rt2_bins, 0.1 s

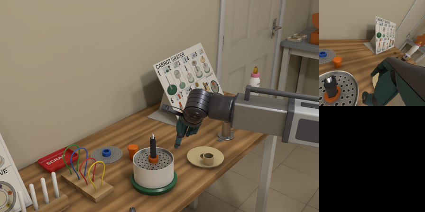R 722 139 1020, 23 15 -96, 50 -87 -2, 26, tips 15 16 122, 15 78 123, 6 36 86, -8 31 75, -18 32 67. Base. Camera 131 945 1635, 57 -69 -44, -77 -63 -2

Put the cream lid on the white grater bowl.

0 126 125 129 128 130 122 184 128 128 128 128 128 128 128 128 128 128 128 128 128 129 129 128 128 128
